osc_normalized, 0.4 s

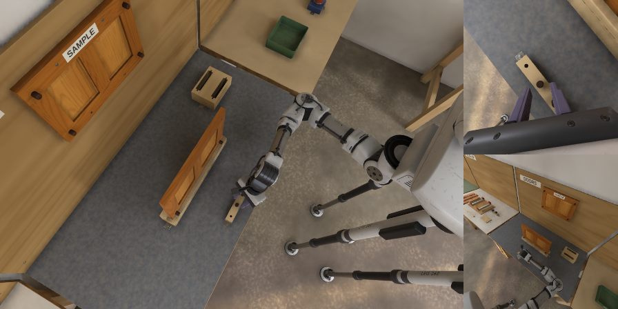R 562 362 67, 10 33 -94, 96 -27 1, 34. Base. Camera 518 635 1143, 16 -35 -92, -78 -62 9

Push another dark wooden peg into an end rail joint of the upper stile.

[0.010, 0.045, -0.130, 0.000, 0.000, 0.000, 0.37, 0.000, 0.000, 0.000]
